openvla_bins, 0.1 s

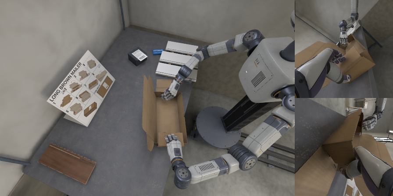R 121 -17 1100, -72 34 61, -2 86 -50, 18, tips 14 30 124, 21 64 126, 3 64 125, -12 64 121, -28 66 109. L 137 266 877, -20 8 98, -8 99 -10, 56, tips 15 -12 125, 21 -82 125, 4 -83 125, -13 -83 121, -28 -85 109. Base. Camera 982, 0 -50 -86

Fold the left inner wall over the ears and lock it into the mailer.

126 128 129 128 127 129 49 128 128 128 128 128 128 128 128 128 128 128 128 128 128 128 128 128 128 128 128 128 146 128 128 128 128 128 128 128 128 128 128 128 128 128 128 128 128 128 128
